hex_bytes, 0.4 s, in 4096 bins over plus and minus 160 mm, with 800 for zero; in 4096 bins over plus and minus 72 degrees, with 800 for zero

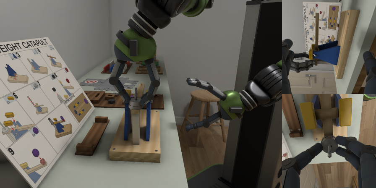R -12 162 468, 0 100 0, 100 0 -7, 22, tips 0 -20 145, 12 20 146, -12 19 146. L 152 231 595, -100 4 7, 4 100 0, 126, tips 0 75 145, 12 -74 147, -12 -74 147. Base. Camera 1069, 0 31 95, 100 0 0

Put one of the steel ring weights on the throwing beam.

800800800800800800C6780075982F8008A4824800898825800800800800800800000800800800800800800800800800800800800
